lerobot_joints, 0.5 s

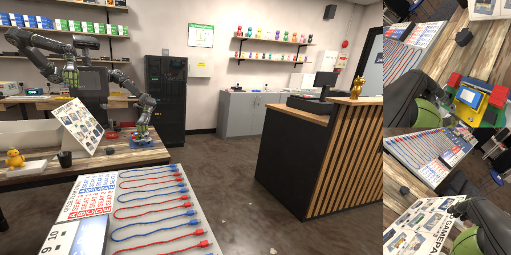R joints 142 24 -114 116 96 -69 87, 423 -44 1107, 0 0 -100, 100 0 0, 96, tips 15 -12 123, 21 106 124, 4 106 125, -13 107 122, -28 104 102. L joints 45 37 -29 67 66 -68 -33, 600 311 805, -1 1 -100, -79 61 1, 8, tips 15 -30 125, 15 -63 125, 6 -44 73, -10 -40 65, -21 -39 59. Torso joints 379. Base. Camera 1747 137 1244, -86 40 -32, 41 91 4
{"right_j1.pos": 142.3, "right_j2.pos": 24.2, "right_j3.pos": -113.7, "right_j4.pos": 115.6, "right_j5.pos": 95.6, "right_j6.pos": -68.7, "right_j7.pos": 87.5, "right_grip.pos": 100, "right_thumb_x.pos": 15.0, "right_thumb_y.pos": -12.0, "right_thumb_z.pos": 123.1, "right_index_x.pos": 21.1, "right_index_y.pos": 105.6, "right_index_z.pos": 124.2, "right_middle_x.pos": 3.9, "right_middle_y.pos": 106.3, "right_middle_z.pos": 125.3, "right_ring_x.pos": -12.5, "right_ring_y.pos": 106.7, "right_ring_z.pos": 121.6, "right_little_x.pos": -28.1, "right_little_y.pos": 104.4, "right_little_z.pos": 102.2, "left_j1.pos": 45.3, "left_j2.pos": 37.4, "left_j3.pos": -29.1, "left_j4.pos": 66.9, "left_j5.pos": 65.9, "left_j6.pos": -68.2, "left_j7.pos": -33.4, "left_grip.pos": 8, "left_thumb_x.pos": 14.8, "left_thumb_y.pos": -30.4, "left_thumb_z.pos": 124.6, "left_index_x.pos": 15.2, "left_index_y.pos": -62.8, "left_index_z.pos": 125.3, "left_middle_x.pos": 5.9, "left_middle_y.pos": -44.0, "left_middle_z.pos": 73.4, "left_ring_x.pos": -10.2, "left_ring_y.pos": -40.0, "left_ring_z.pos": 65.4, "left_little_x.pos": -21.5, "left_little_y.pos": -39.5, "left_little_z.pos": 59.3, "t1.pos": 379.3, "forward.pos": 0.0, "left.pos": 0.0, "turn_left.pos": 0.0}

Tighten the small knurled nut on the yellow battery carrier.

{"right_j1.pos": 142.2, "right_j2.pos": 24.2, "right_j3.pos": -113.8, "right_j4.pos": 115.6, "right_j5.pos": 95.5, "right_j6.pos": -68.6, "right_j7.pos": 87.5, "right_grip.pos": 100, "right_thumb_x.pos": 14.9, "right_thumb_y.pos": -12.0, "right_thumb_z.pos": 123.1, "right_index_x.pos": 21.1, "right_index_y.pos": 105.6, "right_index_z.pos": 124.2, "right_middle_x.pos": 3.9, "right_middle_y.pos": 106.3, "right_middle_z.pos": 125.3, "right_ring_x.pos": -12.6, "right_ring_y.pos": 106.7, "right_ring_z.pos": 121.6, "right_little_x.pos": -28.2, "right_little_y.pos": 104.3, "right_little_z.pos": 102.2, "left_j1.pos": 40.9, "left_j2.pos": 37.3, "left_j3.pos": -26.6, "left_j4.pos": 74.9, "left_j5.pos": 52.9, "left_j6.pos": -66.3, "left_j7.pos": -12.5, "left_grip.pos": 11, "left_thumb_x.pos": 14.8, "left_thumb_y.pos": -28.0, "left_thumb_z.pos": 124.7, "left_index_x.pos": 14.7, "left_index_y.pos": -65.4, "left_index_z.pos": 125.5, "left_middle_x.pos": 6.1, "left_middle_y.pos": -43.8, "left_middle_z.pos": 74.0, "left_ring_x.pos": -10.2, "left_ring_y.pos": -40.0, "left_ring_z.pos": 66.2, "left_little_x.pos": -21.1, "left_little_y.pos": -39.5, "left_little_z.pos": 59.1, "t1.pos": 379.6, "forward.pos": -0.2, "left.pos": -0.1, "turn_left.pos": 0.0}
